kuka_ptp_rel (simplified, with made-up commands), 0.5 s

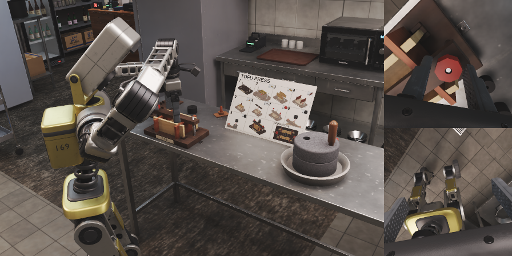R joints 150 42 -108 112 -42 98 -115, 303 -158 1260, 0 0 -100, 0 -100 0, 110. L joints 45 92 -50 88 -88 85 -18, 349 554 988, 0 0 -100, 27 96 -1, 42. Torso joints 464. Base. Camera 103 -1269 1760, 20 87 -45, 96 -26 -6

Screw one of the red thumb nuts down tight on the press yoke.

L: PTP_REL {A1 -1.50, A2 0.31, A3 1.19, A4 0.20, A5 0.21, A6 -0.58, A7 59.60}
